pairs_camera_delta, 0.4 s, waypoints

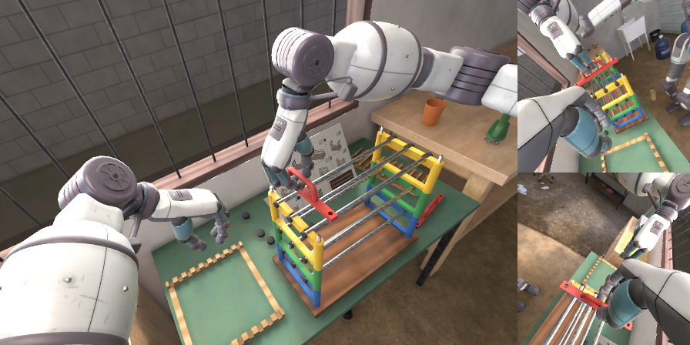R 93 8 599, 43 53 73, -74 67 -5, 8, tips 21 43 153, 33 72 154, 9 72 154. L -108 145 585, 13 73 67, -80 48 -36, 18, tips 21 -39 154, 33 -77 155, 9 -77 155. Base. Camera 918, -13 -73 -67

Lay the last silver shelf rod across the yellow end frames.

R: position x=-22 y=+27 z=+6 rotation rx=+0.0 ry=-0.5 rz=+0.0 grip=-8 thumb thumb_x=+1 thumb_y=+10 thumb_z=-3 index index_x=+0 index_y=-4 index_z=-1 middle middle_x=+0 middle_y=-5 middle_z=-2 | L: position x=+1 y=+1 z=+1 grip=+1 thumb thumb_x=+0 thumb_y=+0 thumb_z=+0 index index_x=+0 index_y=+0 index_z=-1 middle middle_x=+0 middle_y=+0 middle_z=+0 | base forward=+0 left=+0 turn_left=+0.0
